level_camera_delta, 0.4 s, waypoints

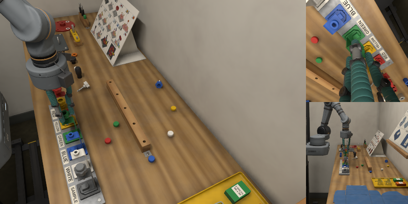R -267 535 501, 0 100 0, -86 0 -51, 32. Base. Camera 672, 3 69 73, 100 -4 0

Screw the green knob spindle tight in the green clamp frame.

R500501499500611500493 B500500500
